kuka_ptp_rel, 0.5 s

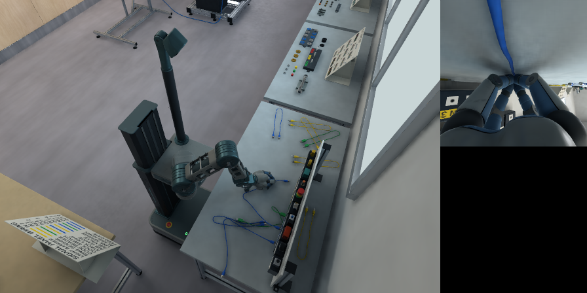R joints 56 -89 44 127 -15 -41 -65, 523 191 21, 53 59 -61, -24 80 55, 0, tips 0 -9 160, 9 0 160, 0 10 160, -10 0 160. Torso joints 579. Base. Camera 589 -611 1385, -27 53 -81, 90 44 -1

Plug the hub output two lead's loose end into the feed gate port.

PTP_REL {A1 -1.24, A2 0.63, A3 -5.61, A4 0.80, A5 1.45, A6 4.54, A7 2.20}
GRIP(34.3)
SET_thumb({thumb_x 0.0, thumb_y -32.9, thumb_z 6.4})
SET_index({index_x 36.8, index_y 0.0, index_z 10.3})
SET_middle({middle_x 0.0, middle_y 36.0, middle_z 10.6})
SET_ring({ring_x -36.4, ring_y 0.0, ring_z 10.7})
